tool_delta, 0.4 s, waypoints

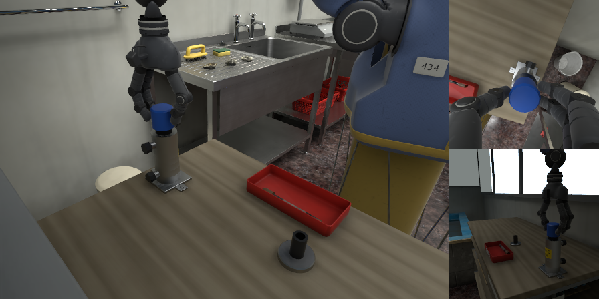R -140 282 634, 1 100 -1, -88 1 48, 50, tips 0 -37 176, 15 35 178, -15 35 178. Base. Camera 474, 1 51 86, 100 -2 0

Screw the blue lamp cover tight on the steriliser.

R499502498499500504479t500522494i500485496m500485496 B500500500
